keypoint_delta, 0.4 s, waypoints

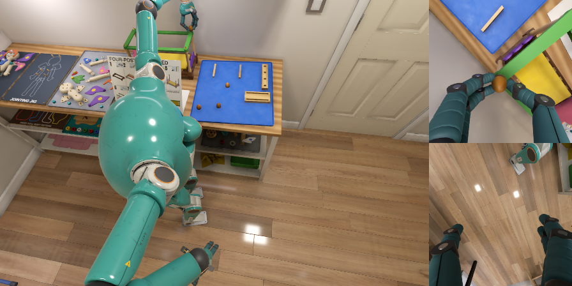R -90 960 29, 1 100 1, 49 -1 87, 126, tips 0 -75 146, 12 74 147, -12 74 147. L -189 771 1263, 1 100 -1, -80 0 -60, 16, tips 0 17 145, 12 -17 146, -12 -16 146. Base. Camera 1024, -5 86 51, 100 5 0

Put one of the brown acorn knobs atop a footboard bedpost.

R500500500i500500500m500500500 L500506500512501509488501491t500480491i500518493m500515494 B500500500
